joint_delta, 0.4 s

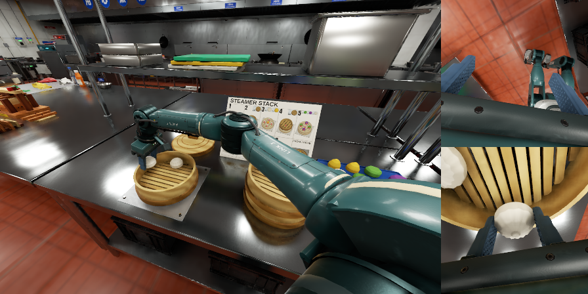R joints 88 9 -89 47 -91 73 -4, 652 -52 897, 21 18 -96, -66 75 -1, 53. L joints -4 136 19 85 136 -103 10, 372 403 1208, 0 0 -100, 0 -100 0, 110. Torso joints 337. Base. Head -32 34. Camera 104 -47 1283, 70 -44 -56, -53 -85 0

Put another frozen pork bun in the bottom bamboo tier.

R465498489494487464497490 B500500500
